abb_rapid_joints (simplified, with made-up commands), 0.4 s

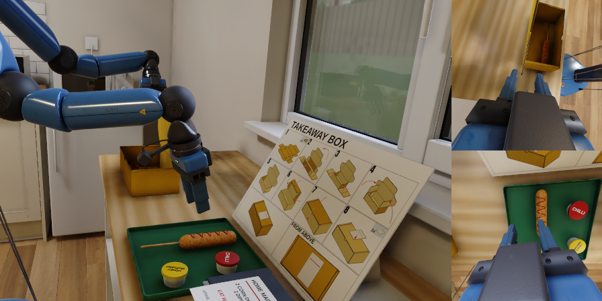R joints 21 24 74 7 -85 -27, 605 -385 94, 25 4 -97, 12 -99 -1, 46. L joints 16 37 62 40 -108 -95, 624 230 196, 0 -64 -77, -100 -2 2, 39. Torso joints 757. Base. Camera 373 -1097 417, 37 89 -26, 93 -36 7
T_ROB_R: MoveAbsJ [20.8,23.9,73.7,7.2,-84.6,-27.5], v10, fine, tool0;
T_ROB_R: g_MoveTo 45.9;
T_ROB_L: MoveAbsJ [16.1,37.0,62.3,40.2,-107.6,-94.7], v10, fine, tool0;
T_ROB_L: g_MoveTo 38.7;
Set_torso [757.0];
Set_base [0.0,0.0,0.0];

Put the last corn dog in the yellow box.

T_ROB_R: MoveAbsJ [23.3,28.2,66.3,6.4,-81.0,-24.5], v150, fine, tool0;
T_ROB_L: MoveAbsJ [16.1,36.9,62.3,40.3,-107.7,-94.8], v10, fine, tool0;
Set_base [-0.2,0.0,0.0];
